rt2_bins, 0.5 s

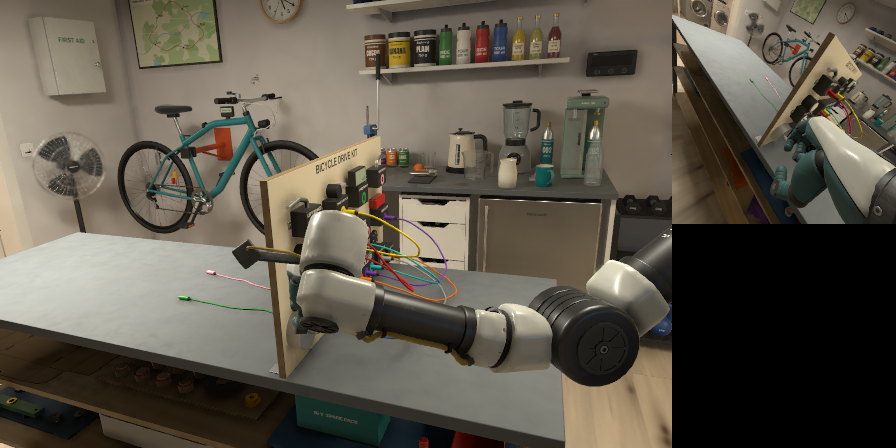R 632 -249 212, 20 -17 -96, 21 -95 22, 12, tips 17 28 106, 18 66 108, 6 43 74, -10 40 66, -21 39 59. Base. Camera 514 406 560, 7 -96 -29, -100 -6 -5

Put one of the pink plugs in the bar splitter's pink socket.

0 128 130 128 128 128 128 223 128 128 128 128 128 128 128 128 128 128 128 128 128 128 128 184 183 104
